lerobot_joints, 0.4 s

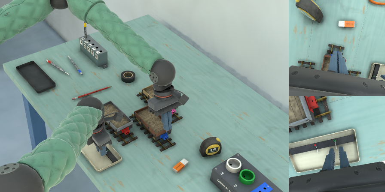R joints 111 9 -114 104 -82 60 50, 680 189 32, 13 11 -98, 65 -76 0, 14. L joints 114 44 -120 90 110 -62 -11, 900 273 94, 17 -20 -96, -77 -64 0, 1. Torso joints 523. Camera 864 -788 1144, -4 75 -66, 99 9 5
{"right_j1.pos": 111.1, "right_j2.pos": 9.5, "right_j3.pos": -113.7, "right_j4.pos": 104.0, "right_j5.pos": -82.1, "right_j6.pos": 59.7, "right_j7.pos": 49.9, "right_grip.pos": 13, "left_j1.pos": 114.1, "left_j2.pos": 44.2, "left_j3.pos": -120.4, "left_j4.pos": 90.3, "left_j5.pos": 109.7, "left_j6.pos": -61.9, "left_j7.pos": -11.5, "left_grip.pos": 1, "t1.pos": 523.3}

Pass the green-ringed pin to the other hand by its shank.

{"right_j1.pos": 110.9, "right_j2.pos": 9.5, "right_j3.pos": -113.8, "right_j4.pos": 104.0, "right_j5.pos": -82.4, "right_j6.pos": 59.6, "right_j7.pos": 50.0, "right_grip.pos": 12, "left_j1.pos": 113.7, "left_j2.pos": 44.4, "left_j3.pos": -120.5, "left_j4.pos": 90.5, "left_j5.pos": 109.4, "left_j6.pos": -61.6, "left_j7.pos": -11.4, "left_grip.pos": 0, "t1.pos": 523.3}
